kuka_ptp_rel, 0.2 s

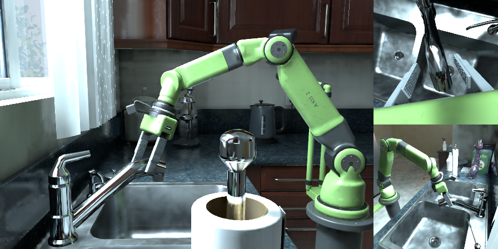R joints 8 29 84 3 58 -63, 522 -15 1062, 35 20 -92, 49 -87 0, 80. Camera 433 798 1295, -3 -99 -15, -100 3 0

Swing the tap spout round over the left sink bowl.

PTP_REL {A1 -0.38, A2 1.82, A3 -0.06, A4 1.02, A5 -2.12, A6 0.30}
